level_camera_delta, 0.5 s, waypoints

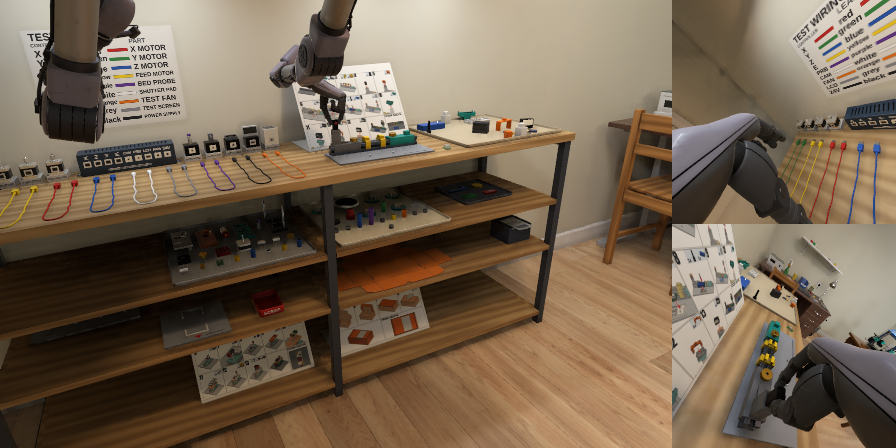R -14 266 1467, 3 100 0, 99 -3 11, 4, tips 15 33 124, 21 58 125, 5 45 63, -12 43 56, -28 40 51. L -618 96 1112, -26 97 2, 93 25 -28, 96, tips 15 12 123, 26 -105 124, 5 -106 125, -16 -106 122, -40 -102 103. Base. Camera 1236, -2 39 92, 100 5 0

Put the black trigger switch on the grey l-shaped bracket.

R500511499500500500496t503515495i498484493m500500500r500500500l500500500 L500500500 B500500500
